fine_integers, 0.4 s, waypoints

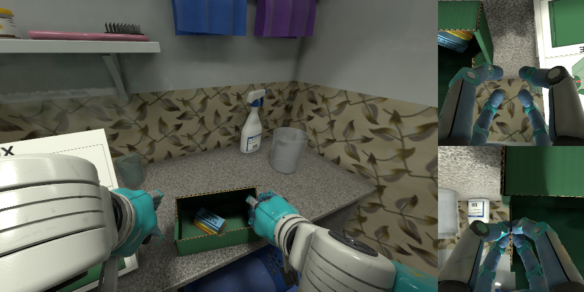R 402 -157 97, 87 1 -49, 32 73 60, 1, tips 0 -7 122, 7 0 122, 0 7 122, -8 0 122. L 376 76 143, 61 0 -79, -55 72 -42, 30, tips 0 22 123, 21 0 123, 0 -22 123, -21 0 123. Base. Head -12 30. Camera 164 -18 402, 85 -18 -50, -21 -98 0
40226,-15692,9726,7679,19683,4704,56,0,-687,12177,686,0,12234,0,709,12242,-756,0,12215,37622,7634,14300,-9379,23264,-3165,2991,0,2159,12283,2138,0,12343,0,-2172,12319,-2143,0,12306,0,0,0,-2087,5227

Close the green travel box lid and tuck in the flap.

40260,-15746,9612,7623,19693,4642,0,0,1817,10176,-2933,-100,8629,0,-2990,8244,2843,-100,8515,44456,7065,20079,-10944,26651,-1529,3034,0,2146,12351,2127,0,12346,0,-2163,12323,-2183,0,12250,-3,0,1,-2084,5229
